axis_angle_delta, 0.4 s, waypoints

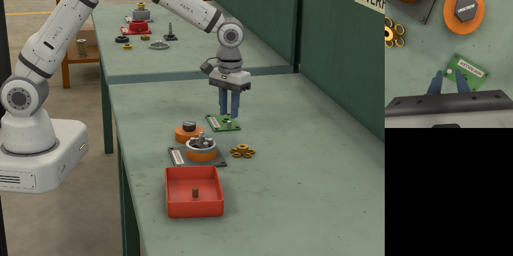R 617 87 56, 0 -1 -100, -84 54 0, 28. Camera 815 -1568 680, -17 91 -37, 98 18 0

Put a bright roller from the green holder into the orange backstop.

position: -0.1 0.0 -2.3; rotation: 0.30 -0.03 0.95 0.2
